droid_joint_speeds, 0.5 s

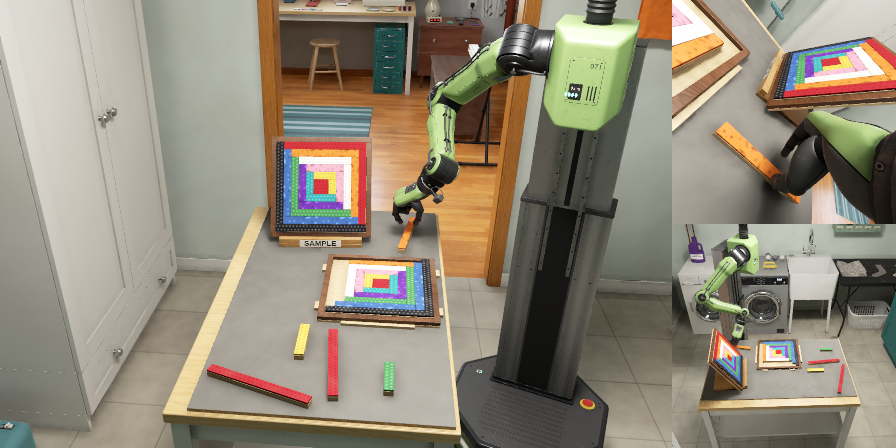R joints -44 42 122 -95 99, 135 -414 65, -31 0 -95, 17 -98 -5, 17, tips 15 25 124, 15 70 126, 7 43 74, -10 40 66. Torso joints 874. Base. Camera 1728 126 946, -79 -39 -47, -44 90 0

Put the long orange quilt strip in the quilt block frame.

[0.05, -0.07, -0.12, 0.10, -0.07, 0.82, 0.000, 0.000, 0.000, 0.000, 0.000, 0.000, 0.000, 0.000, 0.000, 0.000, 0.000, 0.000, 0.001, 0.000, 0.000, 0.000]
